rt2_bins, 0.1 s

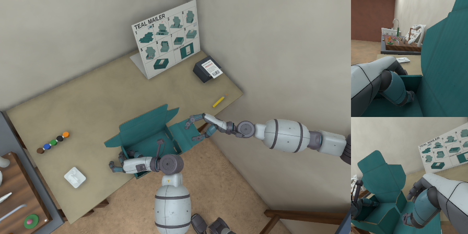R 562 -202 80, 18 83 -53, 98 -12 15, 43, tips 21 26 153, 30 90 155, 6 90 154. L 673 109 25, 69 3 -73, -8 -99 -11, 33, tips 21 -42 153, 29 -67 155, 9 -124 159. Base. Camera 456 173 950, 22 -37 -90, -62 -76 16

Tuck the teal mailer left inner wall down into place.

0 128 128 128 128 128 128 162 128 128 128 128 128 128 128 128 128 128 128 128 128 128 128 218 128 128 128 128 128 128 128 128 128 128 128 128
